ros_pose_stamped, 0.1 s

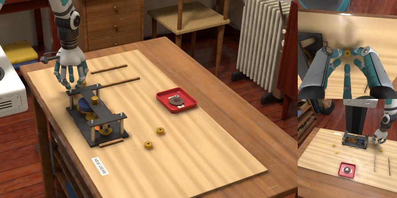R 418 291 826, 0 -1 -100, 77 63 -1, 37, tips 0 -27 146, 26 -8 146, 16 22 146, -16 21 146, -25 -8 147. Base. Camera -70 -1248 1748, 39 75 -53, 89 -46 1
pose: {position: {x: 0.4180, y: 0.2914, z: 0.8259}, orientation: {x: -0.429, y: -0.904, z: 0.003, w: 0.000}}
gripper: {position: 0.0375}
thumb: {thumb_x: 0.0000, thumb_y: -0.0267, thumb_z: 0.1464}
index: {index_x: 0.0259, index_y: -0.0083, index_z: 0.1465}
middle: {middle_x: 0.0156, middle_y: 0.0218, middle_z: 0.1465}
ring: {ring_x: -0.0158, ring_y: 0.0214, ring_z: 0.1465}
little: {little_x: -0.0254, little_y: -0.0084, little_z: 0.1467}
base: {forward: 0.0000, left: 0.0000, turn_left: 0.000}

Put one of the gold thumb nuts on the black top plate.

pose: {position: {x: 0.4185, y: 0.2912, z: 0.8189}, orientation: {x: -0.429, y: -0.903, z: 0.003, w: 0.000}}
gripper: {position: 0.0372}
index: {index_x: 0.0260, index_y: -0.0083, index_z: 0.1465}
middle: {middle_x: 0.0156, middle_y: 0.0220, middle_z: 0.1464}
ring: {ring_x: -0.0162, ring_y: 0.0213, ring_z: 0.1466}
little: {little_x: -0.0257, little_y: -0.0087, little_z: 0.1468}
base: {forward: -0.0001, left: -0.0001, turn_left: 0.000}
